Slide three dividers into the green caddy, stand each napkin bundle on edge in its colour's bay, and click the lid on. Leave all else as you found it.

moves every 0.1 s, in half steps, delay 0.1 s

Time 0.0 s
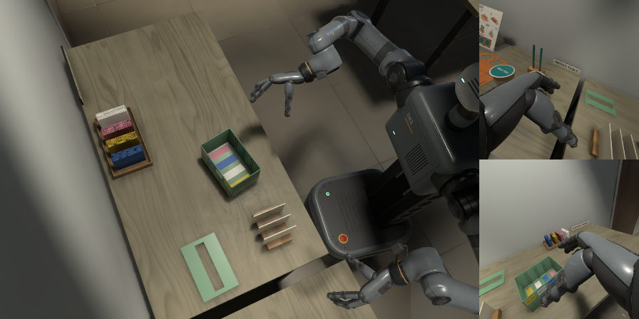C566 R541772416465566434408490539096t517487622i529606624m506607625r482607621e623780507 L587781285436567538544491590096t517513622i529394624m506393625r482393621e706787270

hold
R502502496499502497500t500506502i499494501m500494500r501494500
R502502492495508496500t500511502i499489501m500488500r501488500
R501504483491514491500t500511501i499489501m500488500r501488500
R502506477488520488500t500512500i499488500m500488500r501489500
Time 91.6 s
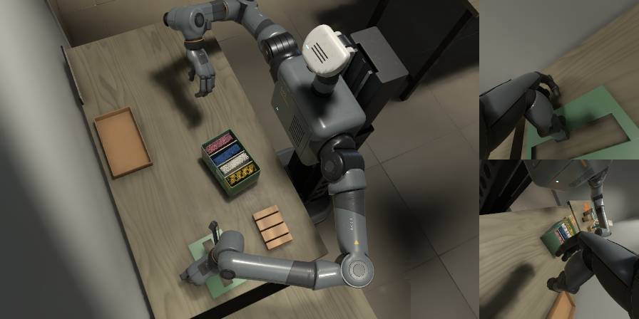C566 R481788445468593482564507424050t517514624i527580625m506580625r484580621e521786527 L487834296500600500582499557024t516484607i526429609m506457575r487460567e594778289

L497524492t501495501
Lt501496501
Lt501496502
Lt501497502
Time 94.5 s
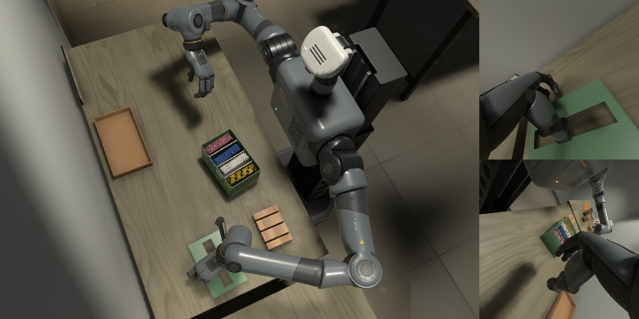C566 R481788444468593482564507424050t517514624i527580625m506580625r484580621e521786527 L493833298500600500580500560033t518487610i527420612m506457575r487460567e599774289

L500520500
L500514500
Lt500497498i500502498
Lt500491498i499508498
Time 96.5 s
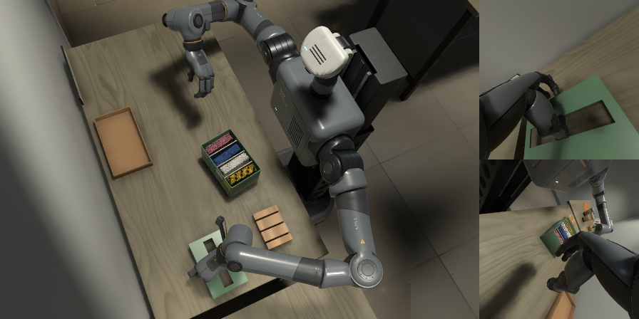C566 R481788444468593483564507424050t517514624i527580625m506580625r484580621e520786527 L493829298500600500579500561024t516482608i526426609m506456564r487458557e599773288

L500404504
L500398513e497472496
L502412543
L505438573501498498500
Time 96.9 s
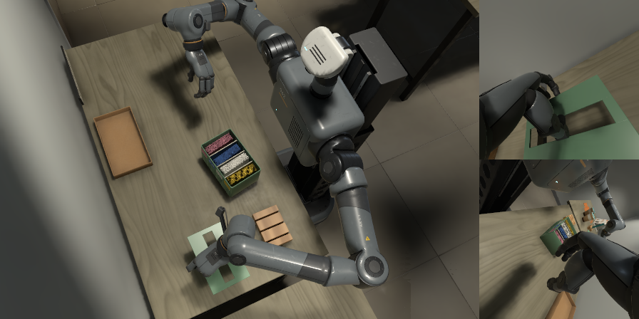C566 R481788444468593482564507424050t517514624i527580625m506580625r484580621e520787527 L493809300500600500579501561025t516482608i526426609m506455564r487458557e599766288

L505464596501496498500
L505486606501496498500
L506498609501496498500
L508500610
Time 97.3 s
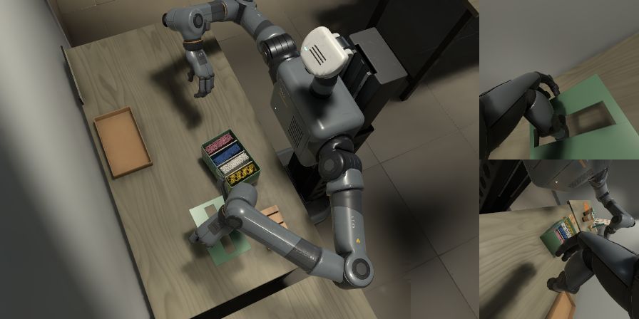C566 R481788444468593483564507424050t517514624i527580625m506580625r484580621e520787527 L495803321501600500578500563024t516482608i526427608m506455564r487458557e589768287

L508498610501498498500
L506498609501496498500e399506521
L506498609e400478523
L506498609501496498500e397460531
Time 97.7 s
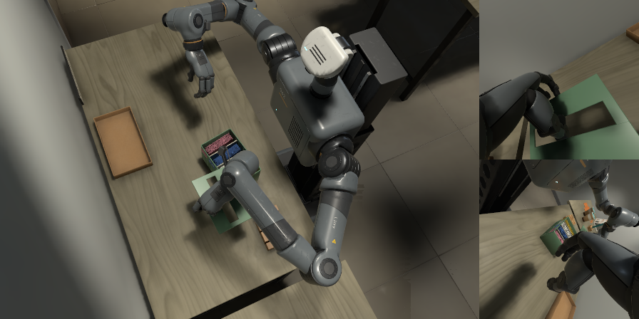C566 R481788444468593483564508424050t517514624i527580625m506580625r484580621e520786527 L496802345501600500576499565024t516482608i526427608m506455564r487458557e570772290

L508498608e394450545
L506498603501496498500e398446551
Re496504498 L505502587e420452553
L504506566502498501500e440462547
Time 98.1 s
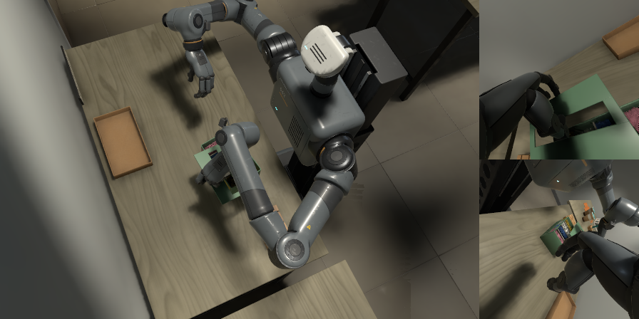C566 R481789444468593483564507424050t517514623i527580625m506580625r484580621e521786527 L498803368502600500574498567024t516482608i526427608m506455564r487458557e547762299

L503510539e468468529
L503516517e487484514
L502514505e496494503
L500508500e502486501
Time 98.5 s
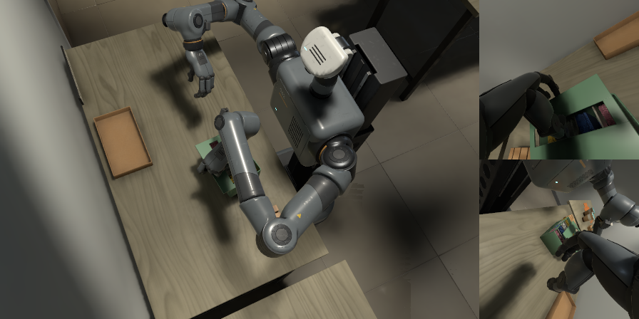C566 R481788444468593482564507424050t517514624i527580625m506580625r484580621e520787527 L498805375502600501574498568024t516482608i526427608m506455564r487458557e539756306

L500506500501500498500
hold
hold
hold
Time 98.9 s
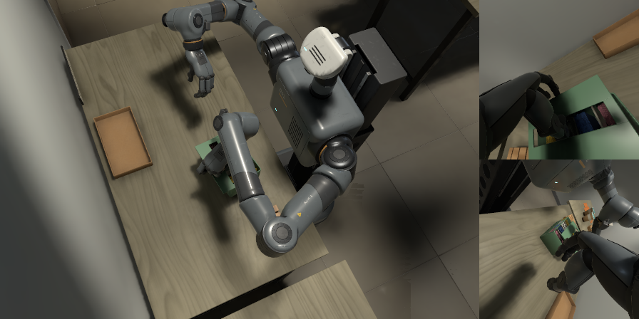C566 R481788444468593482564507424050t517514624i527580625m506580625r484580621e520787527 L498806375502600501574498568024t516482608i526427608m506455564r487458557e539754306

L511502510500498496500e490486513
L519506520498494490500e478474523
L520506523497494488500e476472526
L519508520499494488500t503489496i499508498e481474526
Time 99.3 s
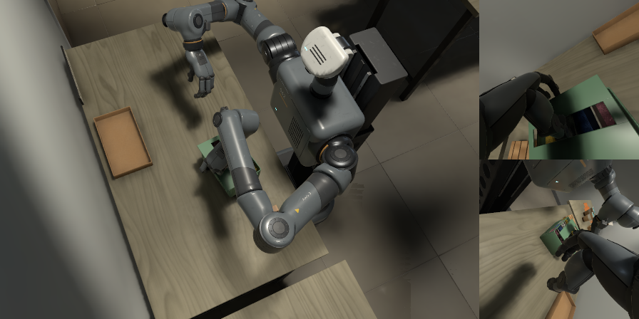C566 R481788444468593483564507424050t517514624i527580625m506580625r484580621e520787527 L501807378507600500572495570024t516482608i526427608m506455564r487458557e536751308

L512510512499496493500e487480518
L504512506e493486510
L500510504e497486507
L501504507503500499500e498486508
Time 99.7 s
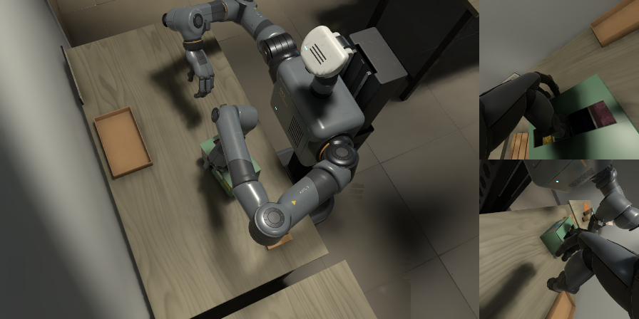C566 R481788444468593483564507424050t517514624i527580625m506580625r484580621e521786527 L503810380511599500570492571024t517482608i526427609m506455564r487458557e533747312

L501502512e497486507
L502504510504500497500e498484508
L501504507506500496500e503486504
L500506504506500496500e504496495
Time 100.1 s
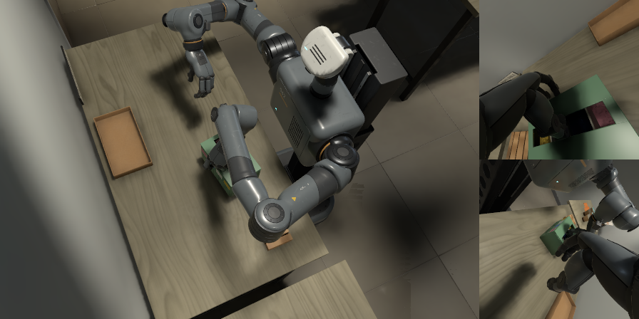C566 R481788444468593483564507424050t517514623i527580625m506580625r484580621e521787527 L504810382513599502570490571024t516481608i526426609m506455564r487458557e533744314

L499506502506500496500e505500494
L498508499t503492498i500506499
Lt501497499i500502500
L500506500501500498500t500501500i500499501
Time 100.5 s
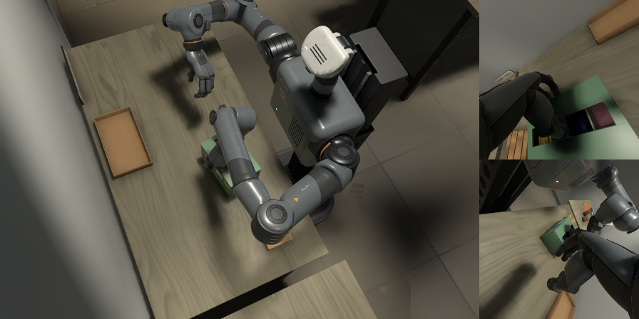C566 R481788444468593483564507424050t517514624i527580625m506580625r484580621e521787527 L503811382514599505569486571024t516482608i526427607m506455564r487458557e534743313

Li500498501
Lt500502500i500497501
Lt500503500i500496501
Lt501506503i501493505m500500502r500501502
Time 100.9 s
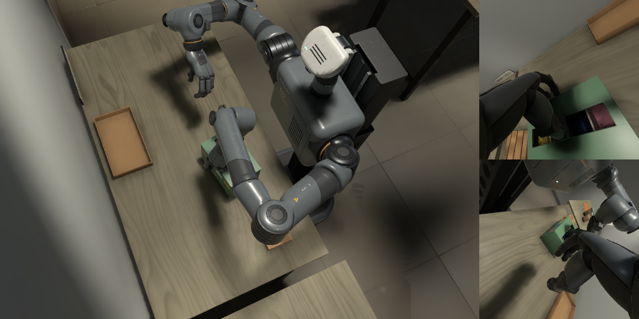C566 R481788444468593483564507424050t517514624i527580625m506580625r484580621e521787527 L503811382514599506569486571026t515483608i527426607m506455564r487458557e534743313

Li500492506m500501506r500501505
Lt501503502i500495504m500500506r500502506
Lt501500500i500499501m500500506r500501506
Lm500500506r500501505
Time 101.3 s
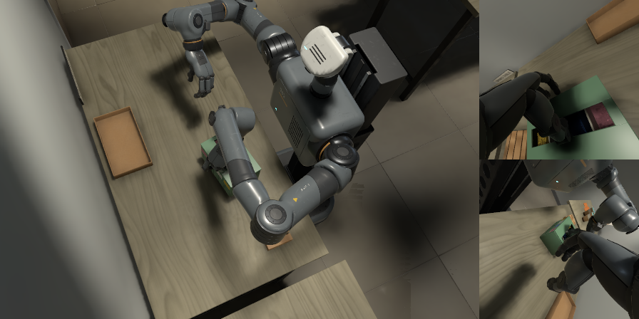C566 R481788444468593483564507424050t517514624i527580625m506580625r484580621e521787527 L503812382515599506569485571034t516488611i527419612m506456569r487459562e534743313

Li500501499
Lr500500502
hold
Lm500500501r500500501
L500498500
L502482501
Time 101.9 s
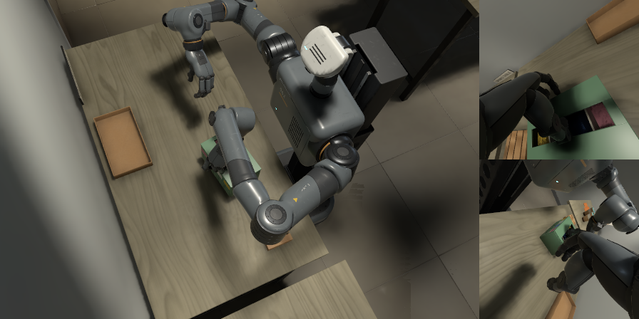C566 R481788444468593483564507424050t517514624i527580625m506580625r484580621e521787527 L503812382515599506569485571033t517487610i527420611m506456574r487460566e534743313

L505468503499502502500
L523472513497504512500
L541486522493504519500e492464527
L541496522493504519500e489454537
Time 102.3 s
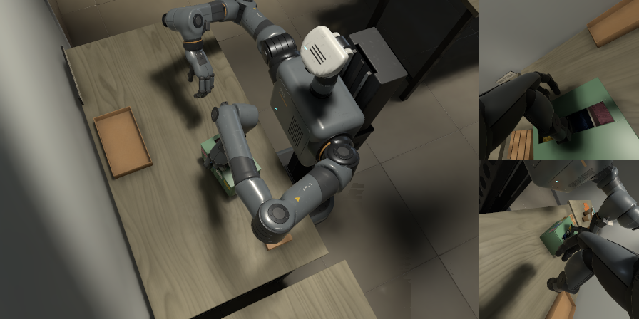C566 R481788444468593483564507424050t517514624i527580625m506580625r484580621e521787527 L505807383512599505571489570033t517487610i527420611m506456575r487460567e534740313

L530504516495504515500e492456536
L517512510496502509500e491470529
L507518503e493486519
L502520501e493498510
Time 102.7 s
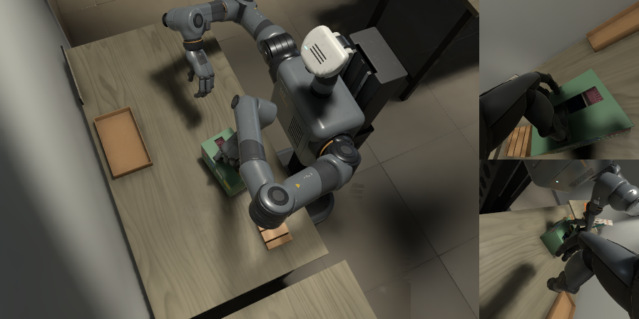C566 R481788444468593482564507424050t517514624i527580625m506580625r484580621e521787527 L512808387500600500573500568033t517487610i527420611m506456575r487460567e532732321

L501520498
L501522498
L501528498i500501501
L499528497t501501502i500502502
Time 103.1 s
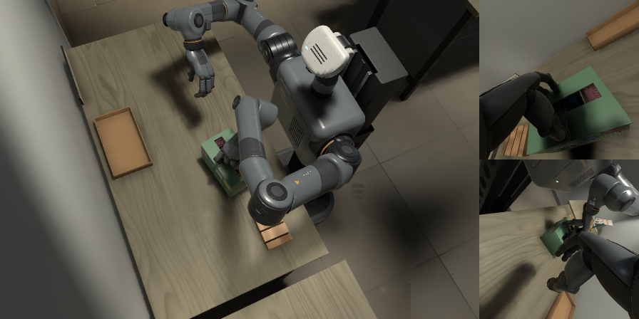C566 R481788444468593482564507424050t517514624i527580625m506580625r484580621e521787527 L512810387499600500573501568033t517487609i527419610m506456575r487460567e532731322

hold
Lt501502503
Lt501502504i500503503
L498524499
L498510499t501502504
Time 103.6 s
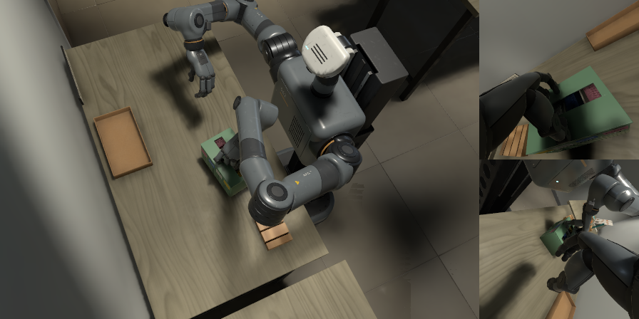C566 R481788444468593482564507424050t517514624i527580625m506580625r484580621e521787527 L512810387498600500573501569033t517487608i527419610m506456575r487460567e532731322

L501494498i500503503
L502466496t502502503
L504438491t501506506i500498505
L515430465t500507509i501490510
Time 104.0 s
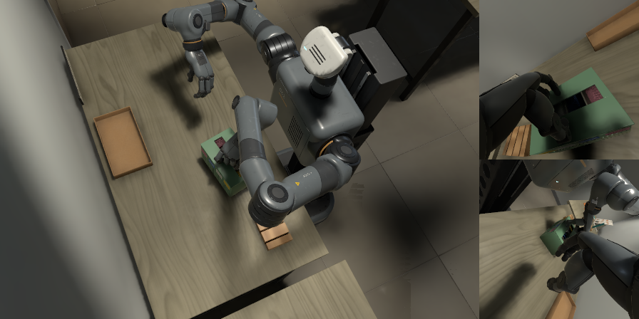C566 R480789444469593482564507424050t517514624i527580625m506580625r484580621e520787527 L512807386500600500573500568033t518489612i527422613m506456575r487460567e533730321

L524438436t499511510i501486511
L527448420t499514507i501484507
L528454418
L525460428
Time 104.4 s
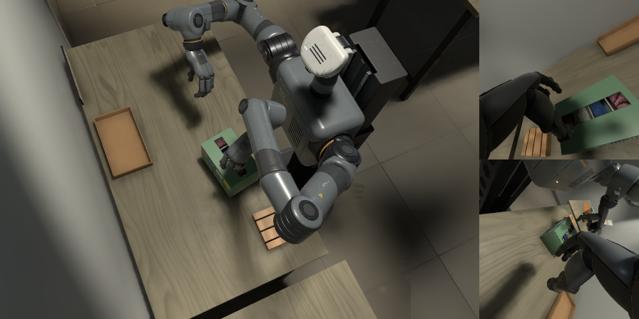C566 R481788444468593482564507424050t517514624i527580625m506580625r484580621e521787527 L516793375500600500573500568053t517500623i528406625m506456575r487460567e550725307

L521466441500500500500
L515476459e560538462
L508486473e508576464
L501494483e489564477
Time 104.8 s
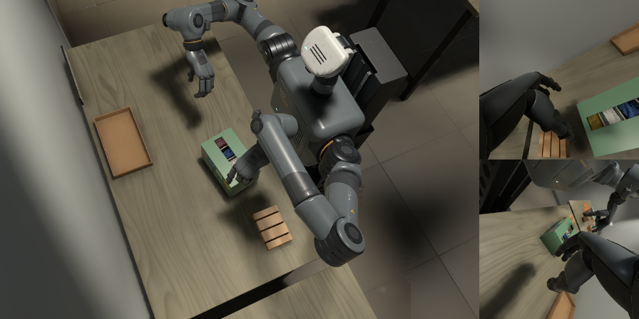C566 R481788444468593482564507424050t517514624i527580625m506580625r484580621e520787527 L521786362499600500573500568061t517506624i528402625m506456575r487460567e571729296

Le491528491
hold
hold
hold
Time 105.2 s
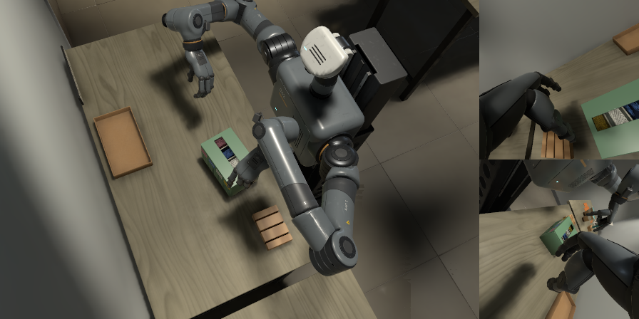C566 R481788444468593483564507424050t517514623i527580625m506580625r484580621e521787527 L521785360500600500573500568061t517506624i528402625m506456575r487460567e570737293

hold
hold
hold
hold
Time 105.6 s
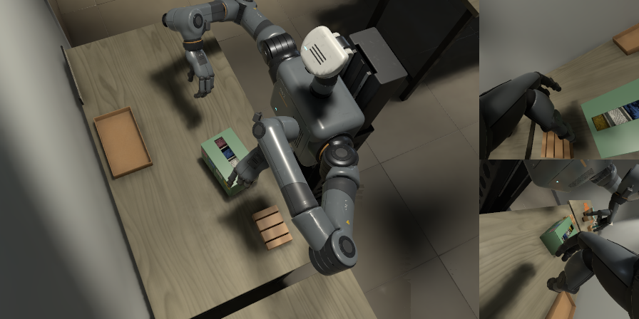C566 R481788444468593483564507424050t517514624i527580625m506580625r484580621e521787527 L521785360500600500573500568061t517506624i528402625m506456575r487460567e569737293

hold
hold
hold
hold
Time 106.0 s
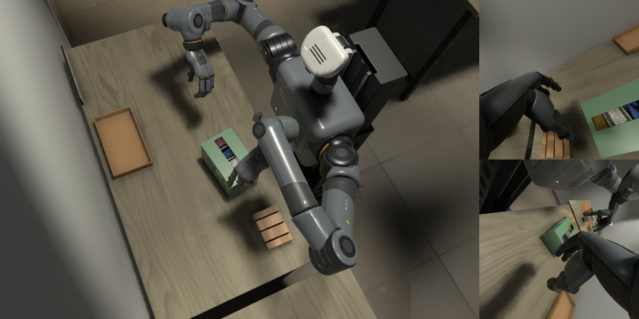C566 R481788444468593483564507424050t517514624i527580625m506580625r484580621e521787527 L521785360500600500573500568061t517506624i528402625m506456575r487460567e569737293

hold
hold
hold
hold
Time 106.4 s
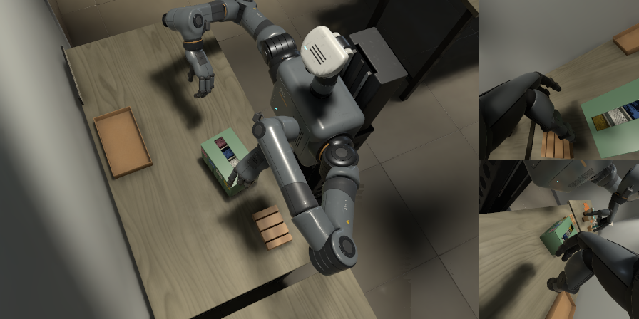C566 R481788444468593483564507424050t517514624i527580625m506580625r484580621e521787527 L521785360500600500573500568061t517506624i528402625m506456575r487460567e569737293

done
